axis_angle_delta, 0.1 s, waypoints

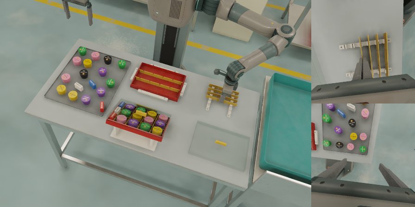R 415 -436 234, 0 0 -100, 0 -100 0, 128. L 479 463 24, 0 0 -100, -100 -2 0, 2. Base. Camera 1521 318 1277, -57 -13 -81, -33 94 8

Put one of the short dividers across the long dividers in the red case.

right position: 0.0 -0.1 0.0; rotation: 0.11 -0.99 -0.06 0.1
left position: 0.0 0.0 2.9; rotation: 0.61 -0.74 -0.27 0.2; gripper: 0.0
base: 0.0 0.0 0.0
